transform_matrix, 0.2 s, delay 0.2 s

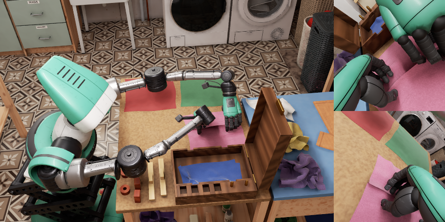R 614 175 15, 2 2 -100, -22 98 2, 19, tips 15 30 124, 21 65 126, 4 64 126, -13 63 122, -28 65 109. L 739 219 15, 6 -1 -100, -22 98 -2, 25, tips 14 -28 124, 21 -73 126, 4 -63 125, -13 -63 122, -28 -66 109. Base. Camera 710 -892 1171, -15 70 -70, 98 18 -4
right matrix: -0.976 -0.217 0.021 0.614 -0.217 0.976 0.022 0.175 -0.025 0.017 -1.000 0.015; gripper: 0.019; thumb: 0.015 0.030 0.124; index: 0.021 0.065 0.126; middle: 0.004 0.064 0.126; ring: -0.013 0.063 0.122; little: -0.028 0.065 0.109
left matrix: -0.975 -0.215 0.058 0.739 -0.216 0.976 -0.010 0.219 -0.054 -0.023 -0.998 0.015; gripper: 0.025; thumb: 0.014 -0.028 0.124; index: 0.021 -0.073 0.126; middle: 0.004 -0.063 0.125; ring: -0.013 -0.063 0.122; little: -0.028 -0.066 0.109
base: 0.000 0.000 0.000

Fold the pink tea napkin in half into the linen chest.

right matrix: -0.976 -0.218 0.019 0.617 -0.218 0.976 0.027 0.168 -0.025 0.022 -0.999 0.013; gripper: 0.004; thumb: 0.015 0.035 0.124; index: 0.021 0.055 0.125; middle: 0.004 0.055 0.125; ring: -0.013 0.054 0.122; little: -0.027 0.055 0.109
left matrix: -0.975 -0.216 0.057 0.740 -0.217 0.976 -0.019 0.220 -0.052 -0.031 -0.998 0.013; gripper: 0.017; thumb: 0.015 -0.033 0.124; index: 0.021 -0.072 0.126; middle: 0.004 -0.055 0.125; ring: -0.013 -0.055 0.122; little: -0.028 -0.056 0.109
